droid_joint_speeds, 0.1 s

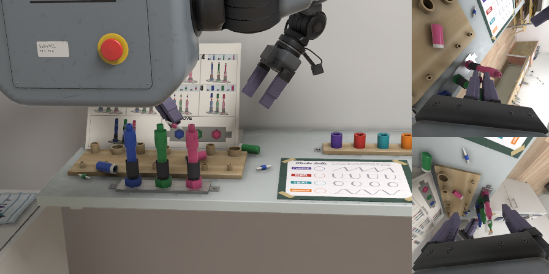R joints 106 48 -124 93 -54 45 22, 466 -215 199, -29 54 -79, -88 -48 0, 94. L joints 85 27 -105 92 -45 33 -64, 421 -23 153, -38 -61 -70, -56 -44 70, 11. Torso joints 607. Base. Camera -1018 -364 621, 93 17 -33, 17 -98 -4

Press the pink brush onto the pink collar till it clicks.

[0.00, 0.00, 0.00, 0.00, 0.00, 0.00, 0.00, 0.00, 0.02, -0.03, 0.32, 0.20, -0.38, -0.22, 1.34, 0.94, 0.000, 0.000, 0.000, 0.00]
